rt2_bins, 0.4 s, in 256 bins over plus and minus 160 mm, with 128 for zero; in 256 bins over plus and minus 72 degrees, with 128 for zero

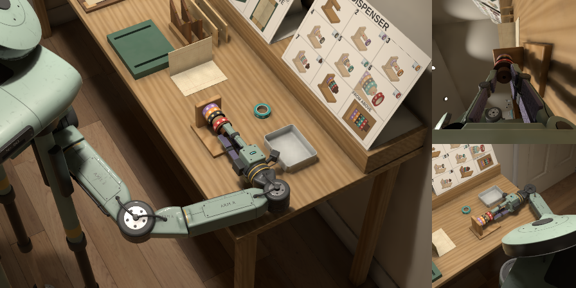R 528 -355 75, 40 92 0, -8 4 -100, 26. Base. Camera -532 -1113 1571, 52 39 -76, 59 -80 -1

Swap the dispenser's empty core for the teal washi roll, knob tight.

0 128 128 128 93 63 139 216 128 128 128
